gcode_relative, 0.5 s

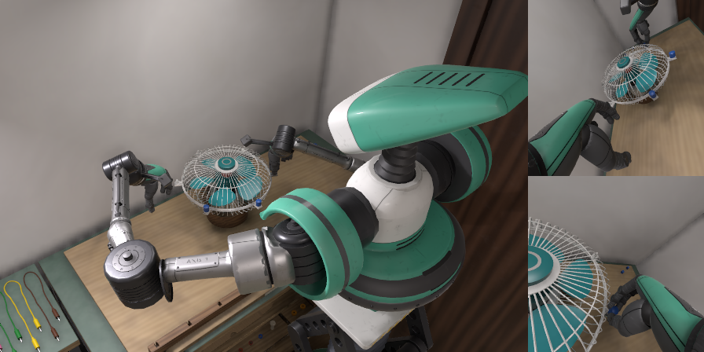R 473 -132 186, 1 1 -100, 75 -66 0, 6, tips 14 35 124, 24 54 125, 6 58 125, -10 43 56, -22 42 50. L 527 236 235, 0 0 -100, -51 86 0, 60, tips 15 -9 125, 24 -84 126, 7 -84 125, -10 -40 66, -21 -40 59. Base. Camera -349 637 1159, 56 -49 -67, -64 -77 4

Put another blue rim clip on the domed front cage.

T1 G91 G1 X0.0 Y0.0 Z0.0 A0.0 B0.0 C0.0 S10.5
T1 M100 (thumb) -1.6 -15.6 4.3
T1 M100 (index) 1.1 10.2 3.1
T1 M100 (middle) 0.2 9.7 3.6
T2 G91 G1 X0.0 Y0.0 Z0.0 A0.0 B0.0 C0.0 S60.1
